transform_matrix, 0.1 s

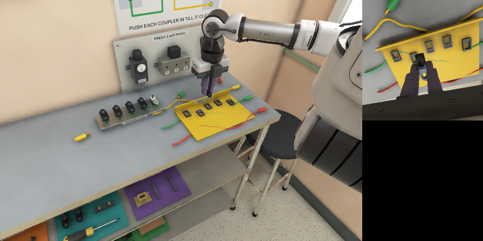R 704 -37 98, -1 -1 -100, 14 -99 0, 14. Base. Camera 134 255 561, 68 -24 -69, -30 -95 3
matrix: 0.990 0.144 -0.006 0.704 0.144 -0.990 -0.005 -0.037 -0.007 0.004 -1.000 0.098; gripper: 0.014
base: 0.000 0.000 0.000

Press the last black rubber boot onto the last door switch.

matrix: 0.986 0.168 0.003 0.732 0.168 -0.986 -0.001 0.031 0.003 0.002 -1.000 0.100; gripper: 0.000
